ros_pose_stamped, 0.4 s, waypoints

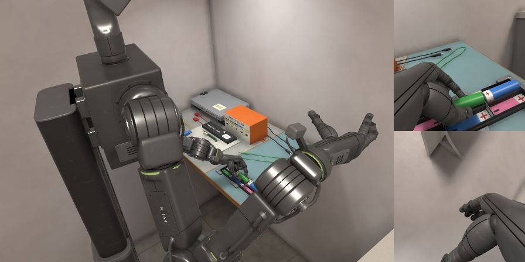R 395 -366 502, 61 78 13, 79 -60 -9, 81, tips 13 -10 103, 18 89 104, 3 90 105, -11 90 102, -24 88 86. L 413 68 25, 20 -51 -84, -98 -15 -14, 9, tips 13 -24 104, 13 -54 105, 5 -38 53, -9 -36 47, -18 -35 42. Base. Camera -10 -726 805, 27 81 -52, 92 -38 -12
right_pose: {position: {x: 0.3946, y: -0.3663, z: 0.5017}, orientation: {x: -0.604, y: -0.263, z: -0.661, w: 0.361}}
right_gripper: {position: 0.0806}
right_thumb: {thumb_x: 0.0125, thumb_y: -0.0103, thumb_z: 0.1033}
right_index: {index_x: 0.0178, index_y: 0.0890, index_z: 0.1043}
right_middle: {middle_x: 0.0033, middle_y: 0.0896, middle_z: 0.1053}
right_ring: {ring_x: -0.0106, ring_y: 0.0899, ring_z: 0.1022}
right_little: {little_x: -0.0236, little_y: 0.0879, little_z: 0.0858}
left_pose: {position: {x: 0.4133, y: 0.0679, z: 0.0252}, orientation: {x: 0.716, y: -0.638, z: 0.254, w: 0.128}}
left_gripper: {position: 0.0091}
left_thumb: {thumb_x: 0.0126, thumb_y: -0.0240, thumb_z: 0.1045}
left_index: {index_x: 0.0129, index_y: -0.0536, index_z: 0.1053}
left_middle: {middle_x: 0.0054, middle_y: -0.0377, middle_z: 0.0528}
left_ring: {ring_x: -0.0089, ring_y: -0.0357, ring_z: 0.0472}
left_little: {little_x: -0.0183, little_y: -0.0347, little_z: 0.0425}
base: {forward: 0.0000, left: 0.0000, turn_left: 0.000}

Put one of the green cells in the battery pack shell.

right_pose: {position: {x: 0.3947, y: -0.3665, z: 0.5016}, orientation: {x: -0.604, y: -0.263, z: -0.661, w: 0.361}}
left_pose: {position: {x: 0.4134, y: 0.0679, z: 0.0254}, orientation: {x: 0.716, y: -0.638, z: 0.254, w: 0.128}}
left_gripper: {position: 0.0133}
left_thumb: {thumb_x: 0.0126, thumb_y: -0.0215, thumb_z: 0.1045}
left_index: {index_x: 0.0129, index_y: -0.0570, index_z: 0.1053}
left_middle: {middle_x: 0.0054, middle_y: -0.0357, middle_z: 0.0575}
left_ring: {ring_x: -0.0089, ring_y: -0.0347, ring_z: 0.0503}
left_little: {little_x: -0.0184, little_y: -0.0337, little_z: 0.0461}
base: {forward: 0.0001, left: 0.0000, turn_left: -0.001}
